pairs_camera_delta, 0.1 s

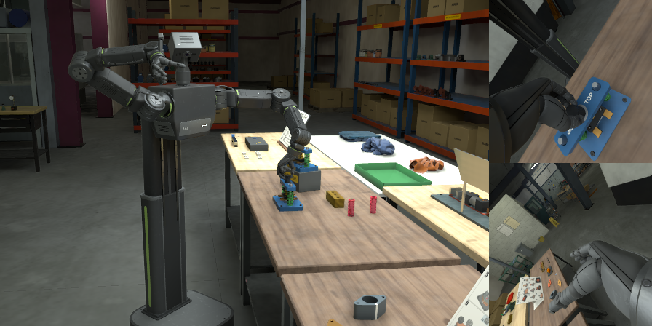R -246 -319 1661, 84 34 -43, -55 47 -69, 81, tips 13 -10 103, 18 89 104, 3 90 105, -11 90 102, -24 88 86. L 200 63 2234, 20 96 18, 95 -15 -26, 19, tips 17 -22 105, 20 -54 106, 6 -54 105, -8 -34 49, -18 -33 44. Base. Camera 714, 0 -97 -23

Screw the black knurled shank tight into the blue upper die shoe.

R: position x=+0 y=+0 z=+0 | L: position x=+0 y=+0 z=+0 rotation rx=+0.5 ry=+24.6 rz=+5.8 grip=-17 thumb thumb_x=-6 thumb_y=-16 thumb_z=-5 index index_x=-1 index_y=+8 index_z=-3 middle middle_x=+0 middle_y=+6 middle_z=-2 ring ring_x=-1 ring_y=-1 ring_z=-1 little little_x=+0 little_y=-1 little_z=-1 | base forward=+0 left=+0 turn_left=+0.0
